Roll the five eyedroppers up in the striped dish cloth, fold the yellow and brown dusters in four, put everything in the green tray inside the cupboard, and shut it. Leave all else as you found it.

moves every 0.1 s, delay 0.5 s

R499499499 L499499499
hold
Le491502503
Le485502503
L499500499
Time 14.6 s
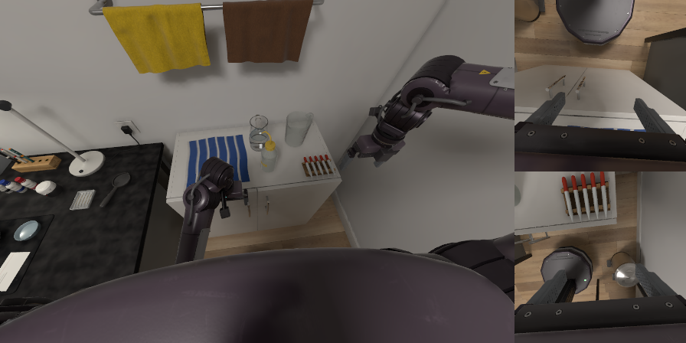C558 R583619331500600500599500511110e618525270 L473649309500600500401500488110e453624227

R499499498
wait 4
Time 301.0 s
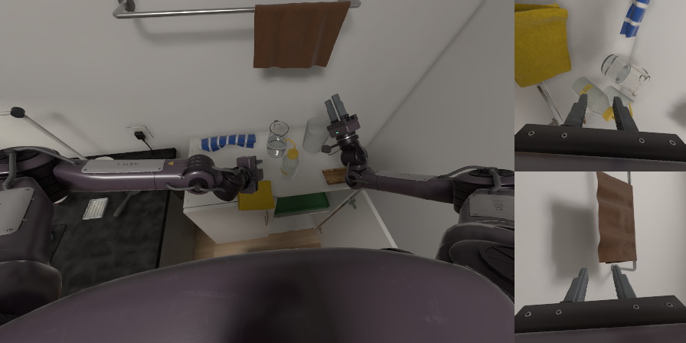C558 R561590382461445574507418443038e610576283 L501630338539562568493429570040e397566288

L498483512518503500500e510502506
L498483512518503501500e507514502
L497483512518502501500e505518500
L497483512518502500500e506519500
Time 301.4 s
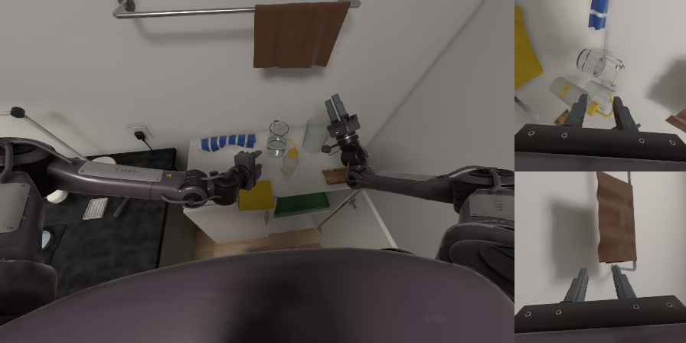C558 R561590382461445574507418443038e610576283 L500623343541544580497413549040e396561289

L498483512518502500497e505520498
L499483513518502501500e503520496
L498484513517502501500e503519496
L497483513517500500500e504518496
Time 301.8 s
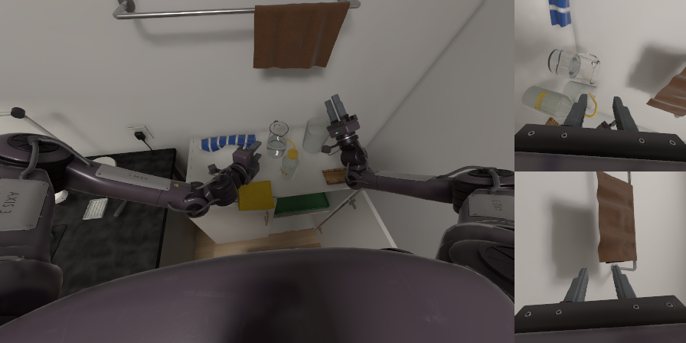C558 R561590382461446574507418443038e610576283 L500616349544522587500403525040e400562291

L497482514517498500500e508520497
L497482515517497500500e511522497
L497482516517495500500e514522498
L496482517517494499500e517522498
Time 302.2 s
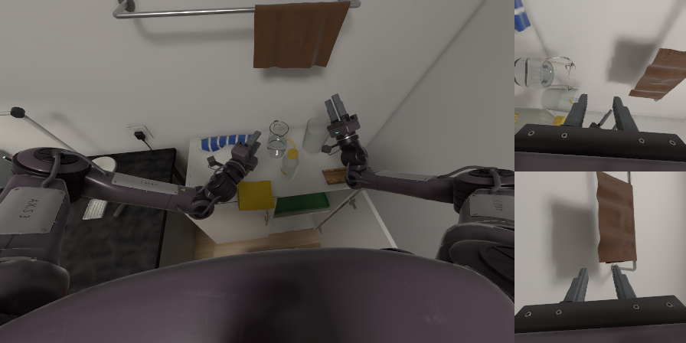C558 R561590382461446574507418443038e610576283 L499608355547499588501400498040e402569290

L497482518516494499500e519522498
L497483518515495499500e520520498
L497484517514495499500e520518498
L497486514512495499500e520517498
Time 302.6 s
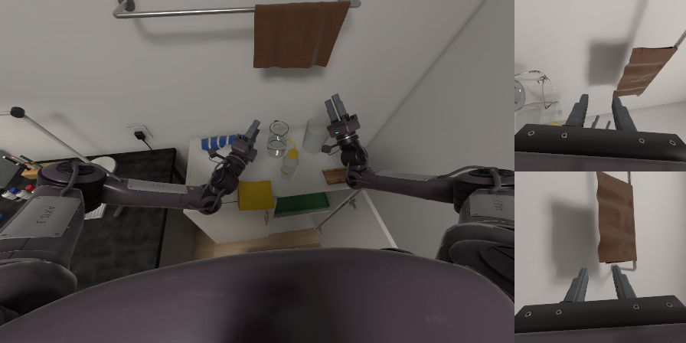C558 R561590382461446574507418443038e610576283 L498601362544477587502404473037e405578289

L498489511510496499500e519514498
L498491508507498500500e514511498
L498494505505498500500e510508498
L498497502e507504499
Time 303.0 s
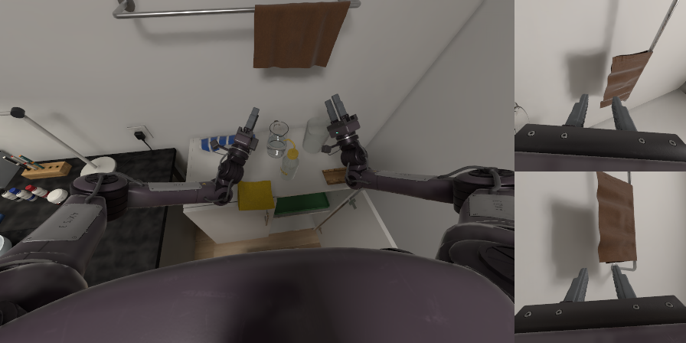C558 R561590382461446574507418443038e610576283 L497594371537456582504413451037e412587288

hold
hold
L499499498
hold
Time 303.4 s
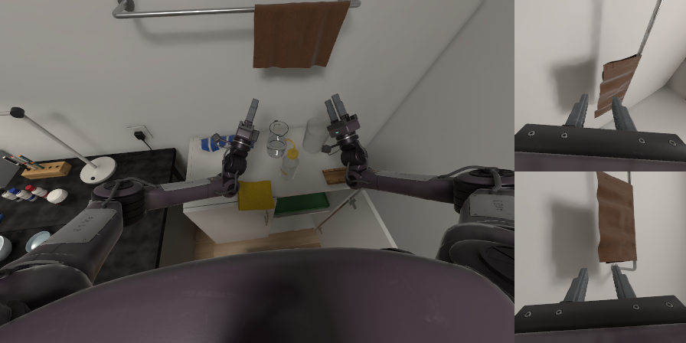C558 R561590382461446574507418443038e610576283 L497589376532445577507420440037e419593287

hold
R496495508503500500500
R493491519507500501500e479520513
R490486527511500501500e469528516
R489483529512500501497e460531520
R490480525512500501500e457526520
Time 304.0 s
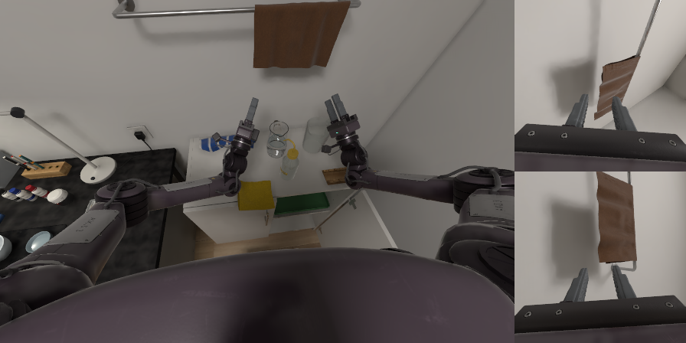C558 R561590382461445574507418443038e610576283 L497589376532444576507421439037e421594286

R492481518510501501500e459519518 L499498498
R494483512506501501500e470512512
R494484508503500501495e482507507
R496485506e491502505
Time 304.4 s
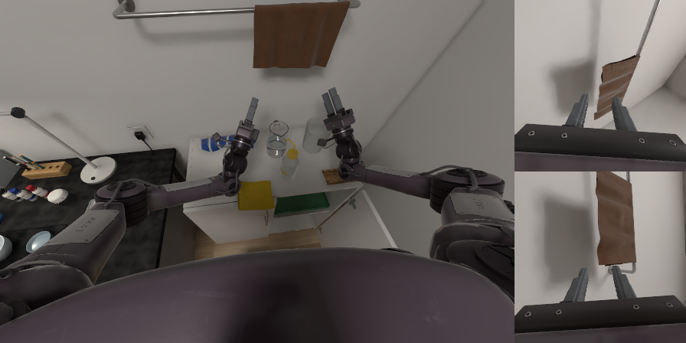C558 R559587390461438568508424435038e603583288 L497589376532444576507421439037e420594286

R495485505e498499503
R496484504e501497503
R496486502e501498502
R497491500
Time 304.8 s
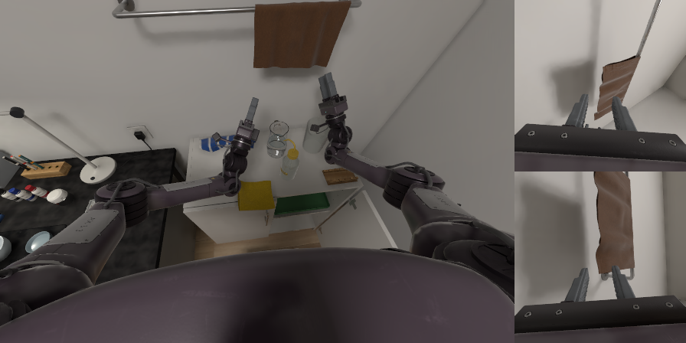C558 R555579399462428558508435425035e588591294 L497589376532444576507421439037e421594286

hold
hold
hold
hold
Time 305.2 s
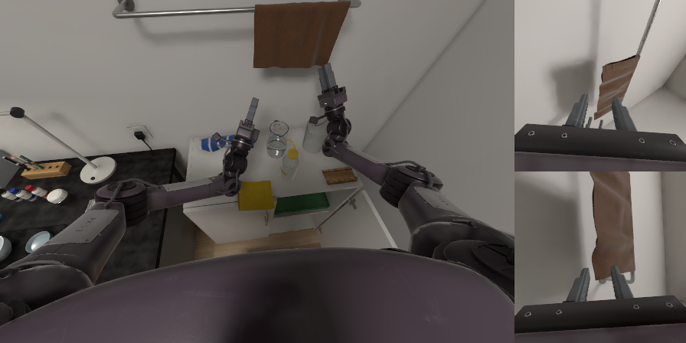C558 R554573402463427558509435424033e588590295 L497589376532444576507421439037e421594286

R498498499
R497498499
R497498499501500500500
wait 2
R498498497
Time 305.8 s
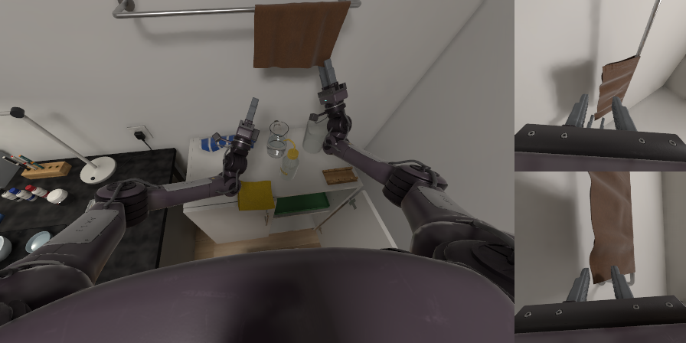C558 R553571403463427558509435424033e589590294 L497589376532444576507421439037e421594286

R498498497500500500493
R498497499
hold
R498497499
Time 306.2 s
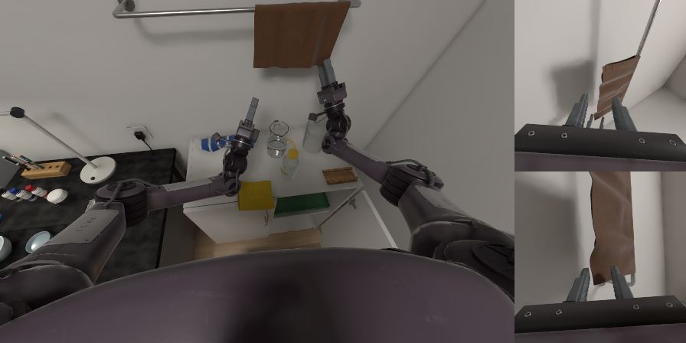C558 R553571403463427557509436424033e587590295 L497589376532444576507421439037e421594286

R498498498500500500493
hold
R499498498500500500493
hold
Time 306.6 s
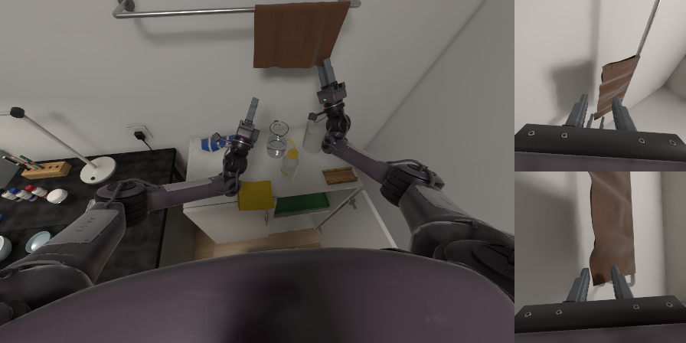C558 R553571403463427557509436424033e587590295 L497589376532444576507421439037e421594286

R499498498500500499495
hold
R499498498500500500497
hold
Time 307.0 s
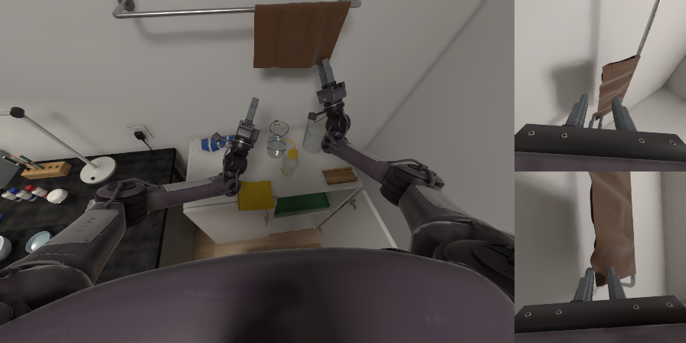C558 R553571404463427557509436424013e587590295 L497589376532444576507421439037e421594286

hold
hold
hold
hold
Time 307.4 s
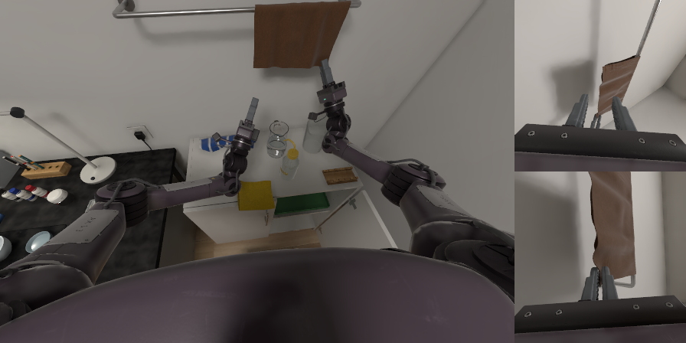C558 R553571404462427557509435424002e588590295 L497589376532444576507421439037e421594286

hold
hold
hold
hold
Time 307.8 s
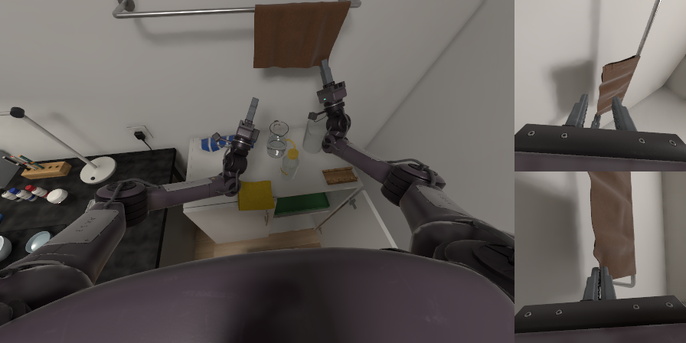C558 R553571404462427558509435424002e588590295 L497589376532444576507421439037e421594286

R500498493 L500496503502499499500
R501497489499500500500 L501493508504497498500e519508500
R502497487498500500500 L502492509505497497500e523510499
R502497487498500499500 L502493508504497497500e524509499
R501497487498500499500 L501492508504496497500e525507499
R501497487 L500493509504496497497e527506499
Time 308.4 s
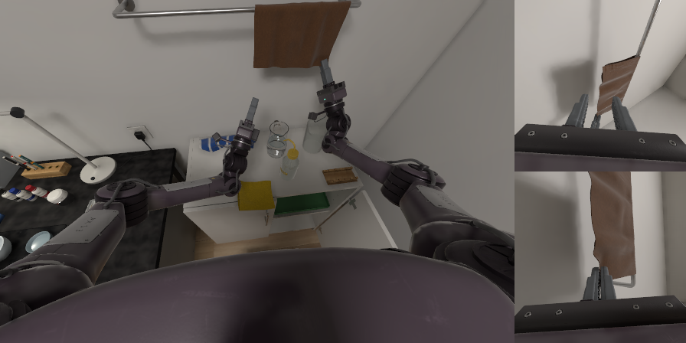C558 R553571403462427557509435424002e588590295 L497589376532444576507421439037e421594286

R501498488498500500500 L500493509505497497500e530504500
R501497488498500500500 L500492509505497497500e532502500
R501497487498500499500 L501491508504496497500e535500499
R501498487498500499500 L501492507504496497500e538498498
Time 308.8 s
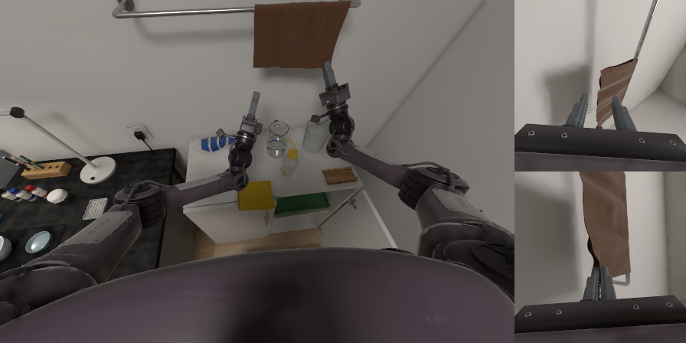C558 R554570399462429560508433426002e595587291 L498586381525437574507425434037e429597286

R501498489 L501493506504497498500e539496499
R500498492499499500500 L500496505503498499500e534494499
R499498495 L499497502501499499500e522495499
hold
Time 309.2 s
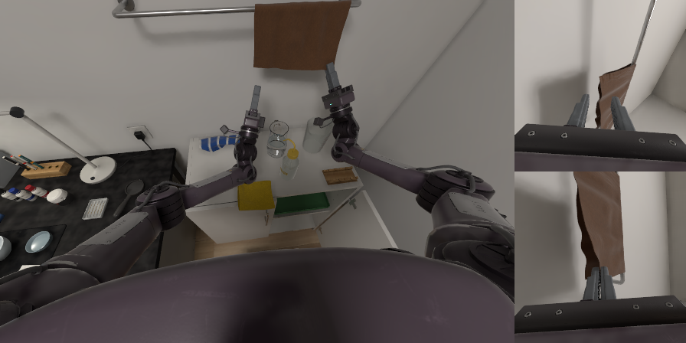C558 R555569394462431562508431428002e602585287 L499583386519431570507430429034e441599286

hold
hold
hold
hold
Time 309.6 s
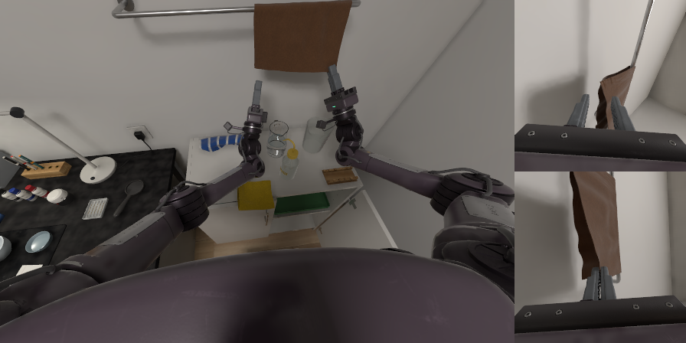C558 R555569390462433563508429430002e606582284 L499581389514427567508433426034e455598285

hold
L498496496
L498496495
hold
hold
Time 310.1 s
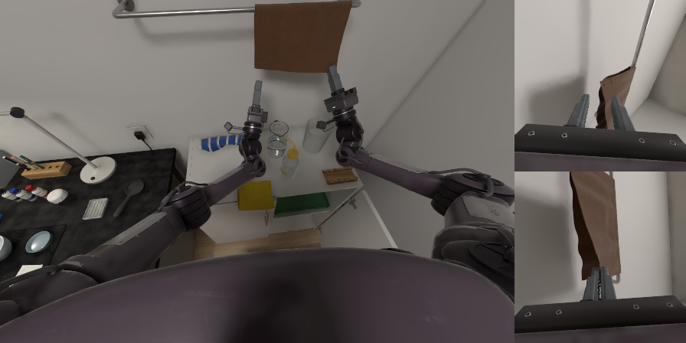C558 R555569390462433563508429430002e606582284 L499581389514427567508433426034e456598285

hold
hold
hold
hold
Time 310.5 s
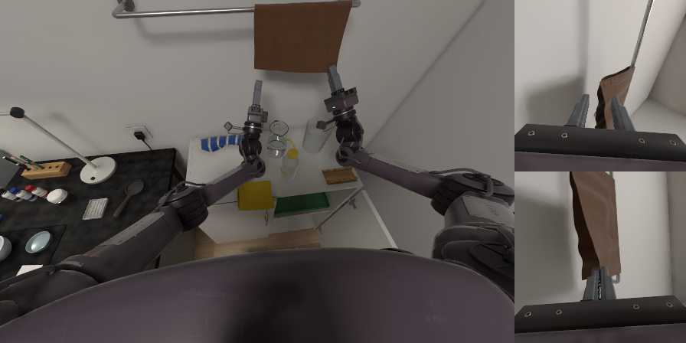C558 R555569390462433563508429430002e606582284 L499580389514427567508433426034e454598285

hold
hold
L499491501
L500483504500500500497
L500480505e497496504
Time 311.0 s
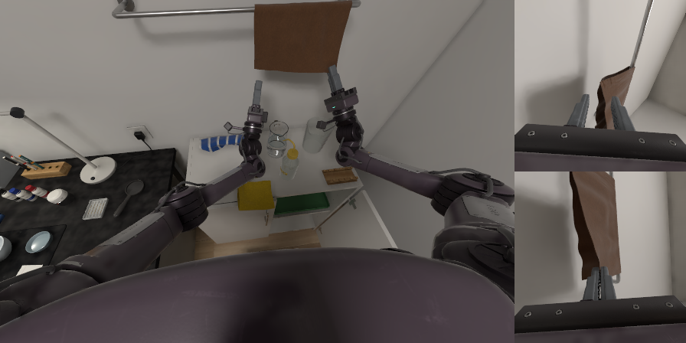C558 R555569390462433563508429430002e606582284 L499580389514427567508433426034e454598285

L499481505
L499484504
L499486504
L499488503
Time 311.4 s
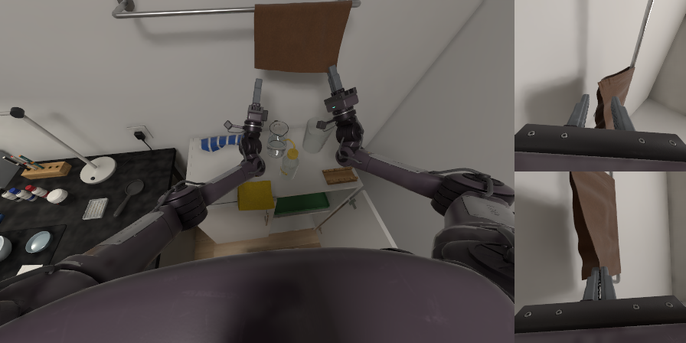C558 R555569390462433563508429430002e606582284 L500578390514427567508433426034e454598286

L499489502
L499493501
hold
hold
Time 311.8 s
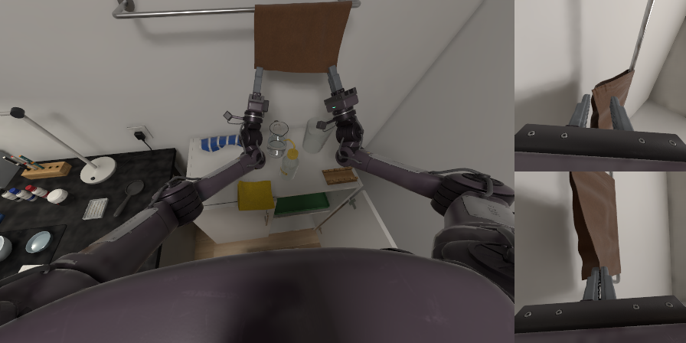C558 R555569390462433563508429430002e606582284 L500571393514427567508433426031e451596288

hold
hold
hold
L498499497
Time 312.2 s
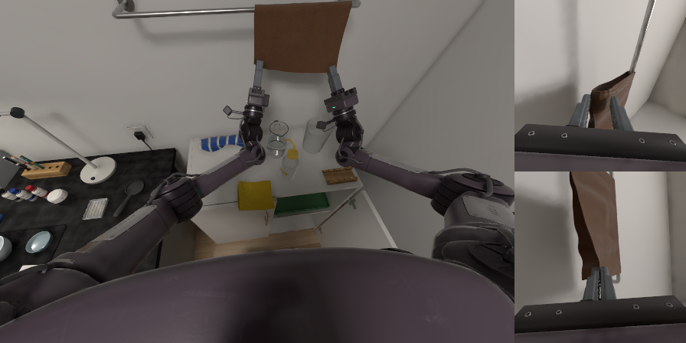C558 R555569390462433563508429430002e606582284 L500568395514427567508433426031e451594289

hold
L498499498
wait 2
L499499497500500500513
hold
L498500498
L498499499
L498497499
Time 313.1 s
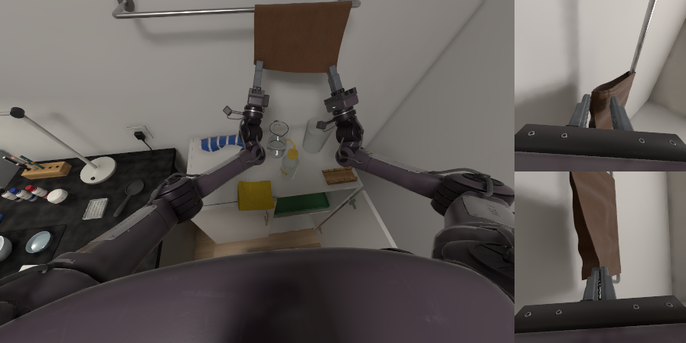C558 R555569390462433563508429430002e606582284 L500569395514427567508433426031e451594289

L498496500
hold
hold
hold
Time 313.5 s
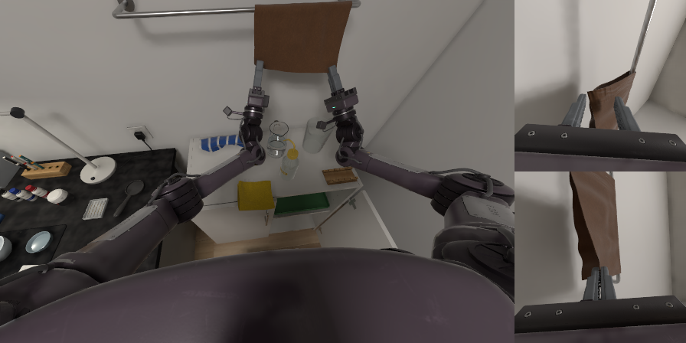C558 R555569390462433563508429430002e606582284 L500569395514428567508433426044e452594289

L498501497
L498504497
L499505497
L499504497
L499502497
